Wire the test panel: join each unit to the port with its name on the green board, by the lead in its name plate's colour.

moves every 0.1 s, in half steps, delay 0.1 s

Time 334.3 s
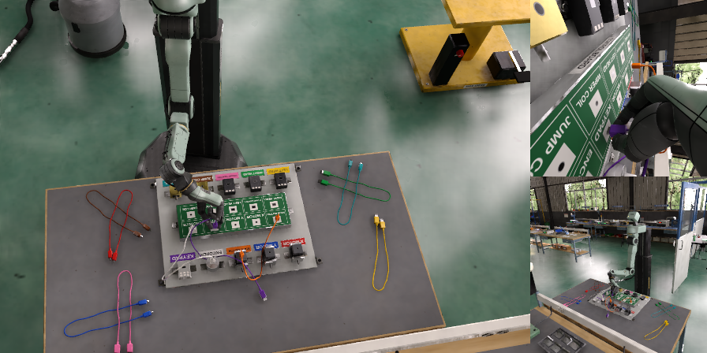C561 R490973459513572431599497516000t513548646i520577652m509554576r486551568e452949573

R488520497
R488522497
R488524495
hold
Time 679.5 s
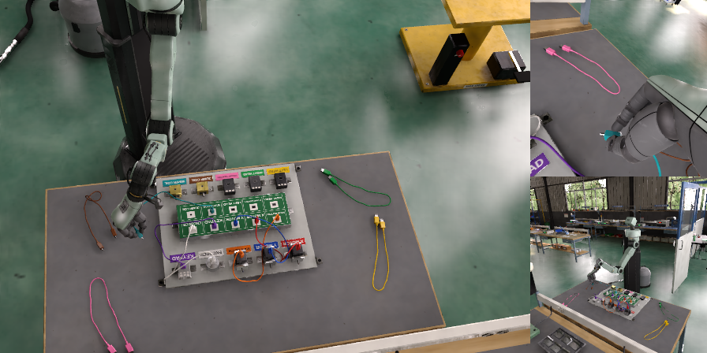C561 R426950440524597494422516440001t520541649i522569650m508554576r486552567e437939536

R520478543504442502500
R522482545502442502500
R522486547500442502500
R524488547496442504500
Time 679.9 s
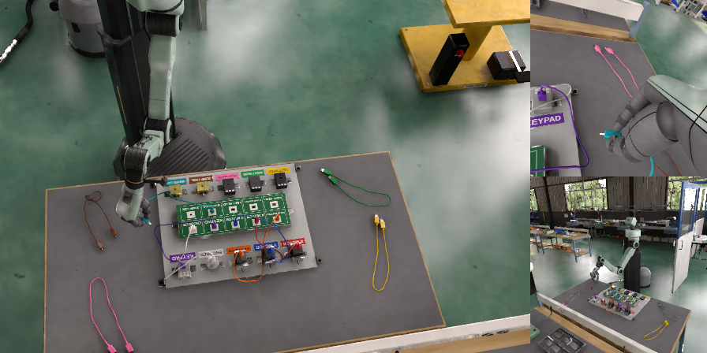C561 R431945450521597506455515412001t520541649i522569650m508554576r486552567e434942539

R524490547494444506500
R524492547492444508500
R526496549492444508500
R526500549490444508500
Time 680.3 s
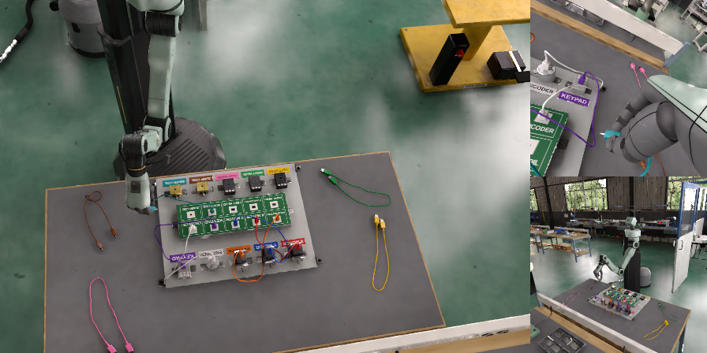C561 R436943461512599508497508400001t520541649i522569650m508554576r486552567e432946545

R524502549488446510500
R524504549486446509500
R524506549482446511500
R522510549482448511500
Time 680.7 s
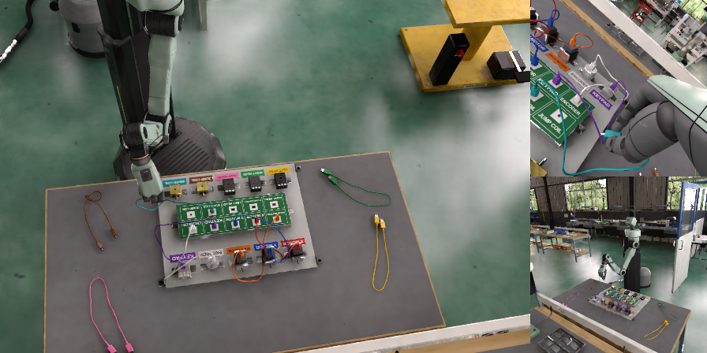C561 R441943472502600499538498408001t520541649i522569650m508554576r486552567e431952552

R522512549480448511500
R522514547478448511500
R520518547478450511500
R518522545475452513500
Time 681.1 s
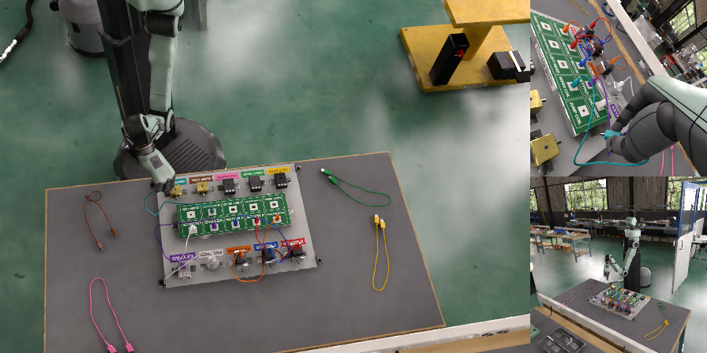C561 R445946482496598480572489431001t520541649i522569650m508554576r486552567e431958563

R518526545473452513500
R516530543471454513500
R512532539469454513500
R511534534469454513500
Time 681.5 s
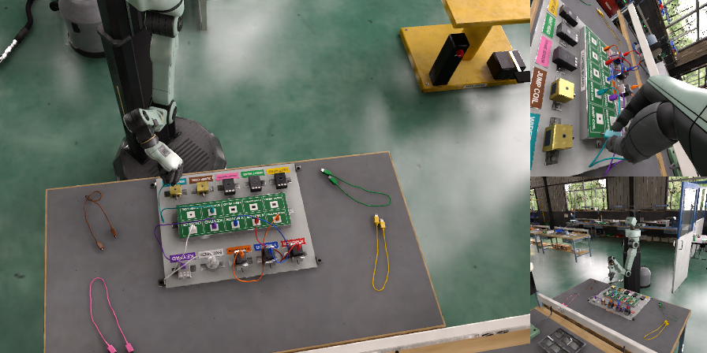C561 R449951490496592461591487460001t520541649i522569650m508554576r486552567e433963577

R509540530467456515500
R507542524465458515500
R503542520467460513500
R501538514472464511500t503514496i502487496m500500499
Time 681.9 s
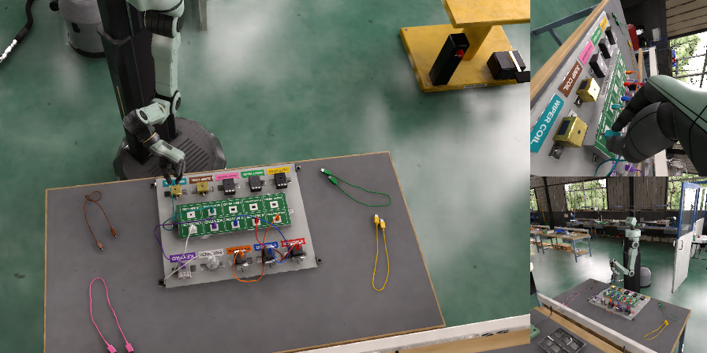C561 R451959496506577436600493500001t520541649i522569650m508554576r486552567e435967593

R500528508478474507500t503513496i502489496
R498518502488486506500t502508498i501493498
R498508500496494504500t502507498i501493498
R500502500t501507498m500500501
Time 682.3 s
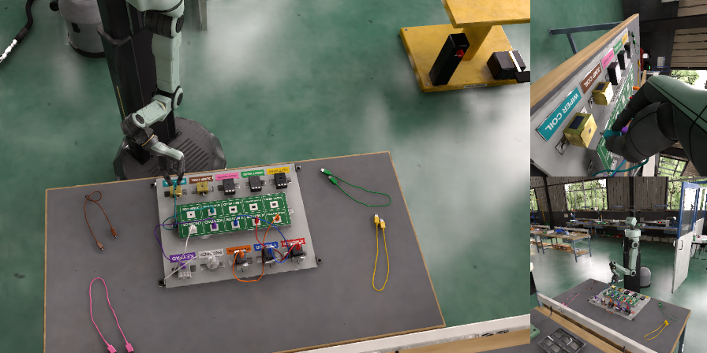C561 R452964497514567427598499518001t521541649i522570650m508554575r486552567e436968600

Rr500500501
hold
R500502502
R500506502500500504500
R500510504502500506500
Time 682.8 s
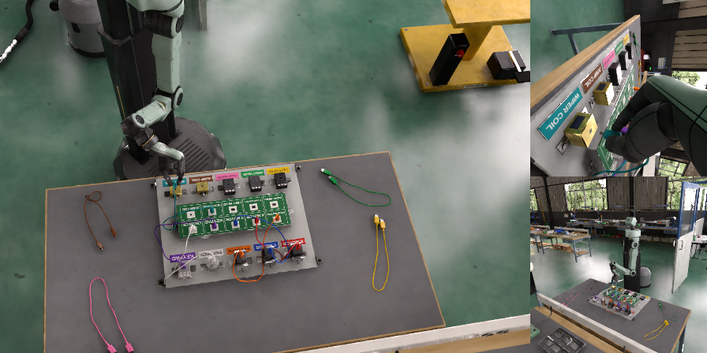C561 R452965498514567427598499518001t521541649i521570650m508554576r486552568e436968600

R502514504504500506500
R502512504502500506500
R500510502
R500506500
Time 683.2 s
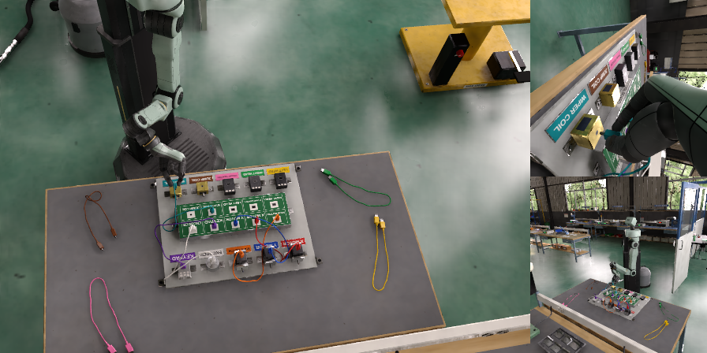C561 R452967498510569428598504518001t521541649i521570650m508554576r486552568e437968601

R500506500
R500506500
R500506500
R500506500
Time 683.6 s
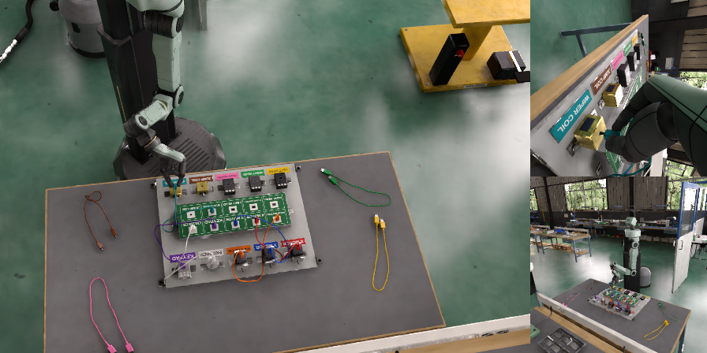C561 R452969498510569428598504518001t521541649i521570650m508554576r486552568e437968601

hold
R500502500t501509498i501490497r500500499
Rt502510497i502488496
Rt502512496i502487495
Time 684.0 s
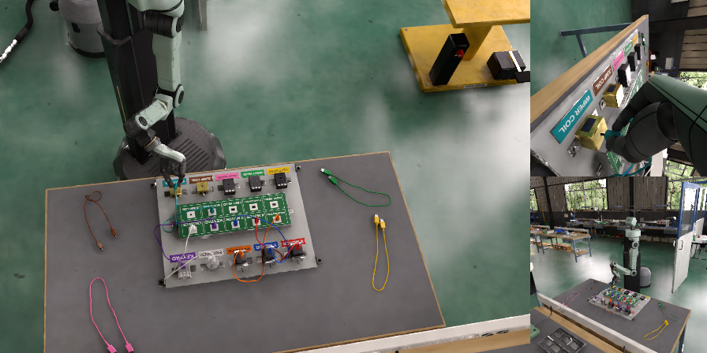C561 R452969498510569428598504518001t520541649i521570650m508554576r486552568e437968602

Rt502516495i503484494
R500504500t502518494i503482493m500500499
R498506498
R498508498
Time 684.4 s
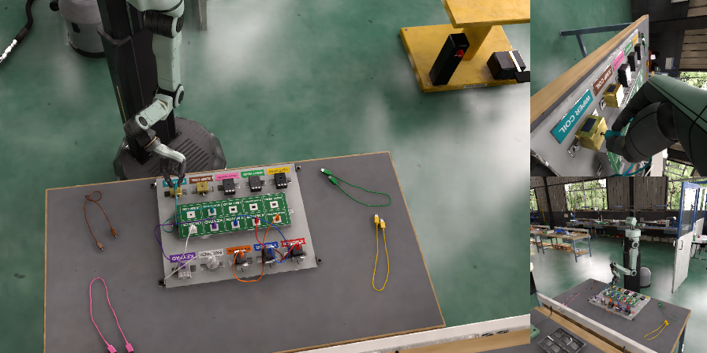C561 R452970498510569428598504518001t520542648i522569650m508554576r486552567e437968602

hold
hold
R498502502
R500498506
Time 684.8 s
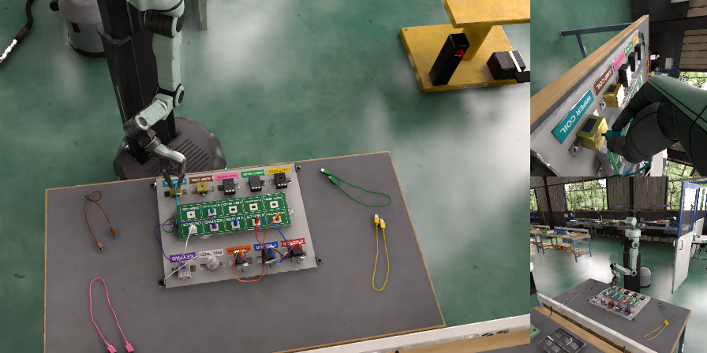C561 R452970498510569428598504518000t519542648i522569650m508554575r486552567e437968602

R500500506
R498500504
R500500500t504515495i503484494
R502500496t504517495i503482494
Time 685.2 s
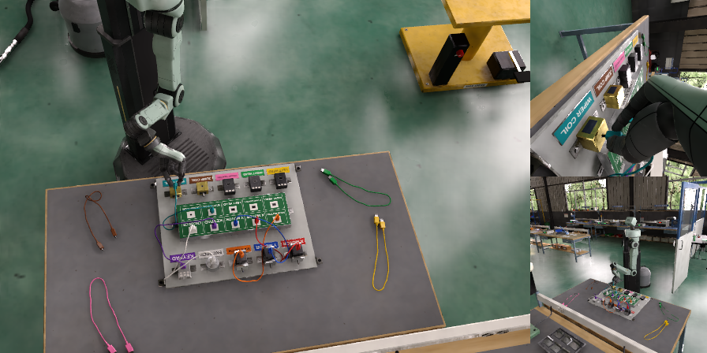C561 R451970499510569428598504518000t520542648i522569650m508554575r486552567e438968603

R504500492
R504502492
hold
R500504500
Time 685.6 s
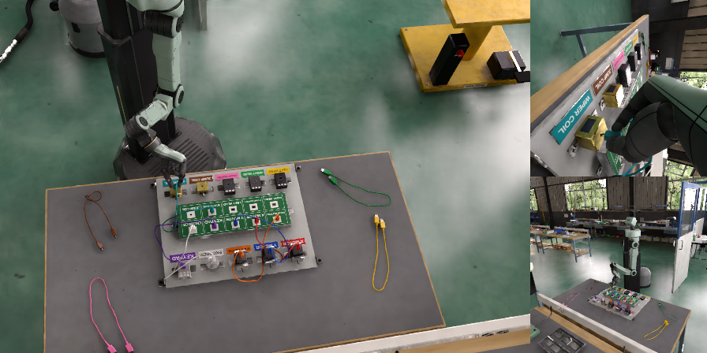C561 R452970498510569428598504518001t520542649i522569650m508554575r486552567e437968602

R498504502
R498504504
R498504504
hold
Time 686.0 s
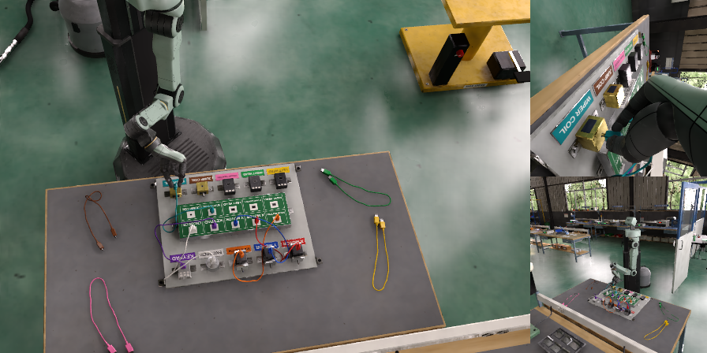C561 R452970499510569428598504518000t520542649i522569650m508554575r486552567e437968602

hold
hold
R498504498
R498506498
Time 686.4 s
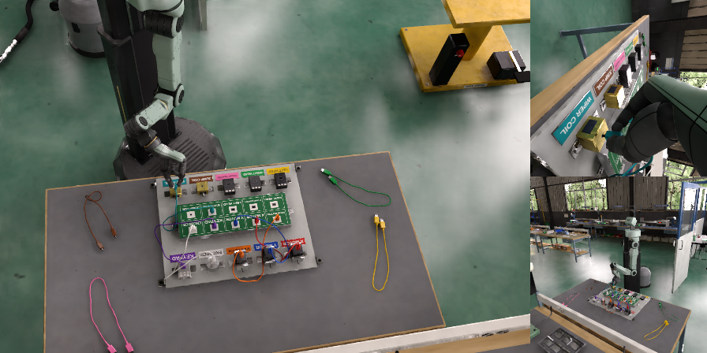C561 R452970499510569428598504518000t520542649i522569650m508554575r486552567e438968603

R498508498
R496510498
hold
hold
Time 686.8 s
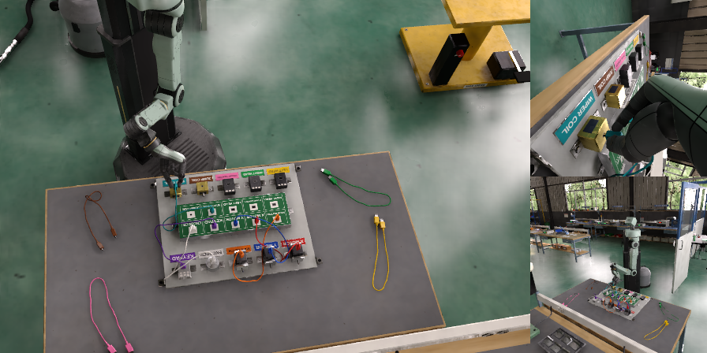C561 R452971499511568428598504518000t520542649i521569650m508554575r486552567e438968603

hold
R498508496
R498510496
R498510496
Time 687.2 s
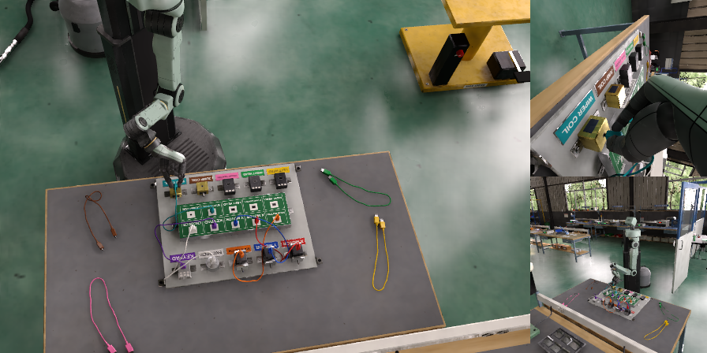C561 R452971499511568428598504518000t520542649i521569650m508554575r486552567e438968603

R498512496t505517494
hold
hold
R498506496t504512496i502486495
